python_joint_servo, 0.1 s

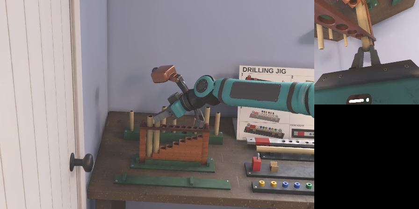R joints 28 3 102 36 30 -46, 779 -311 194, 78 -9 -62, 11 99 0, 18. Camera 376 1211 1008, 23 -87 -44, -96 -28 3
arm.servo_j([0.493, 0.045, 1.786, 0.633, 0.525, -0.808])
arm.gripper.move(0.018)

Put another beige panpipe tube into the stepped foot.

arm.servo_j([0.493, 0.047, 1.786, 0.634, 0.524, -0.809])
arm.gripper.move(0.028)
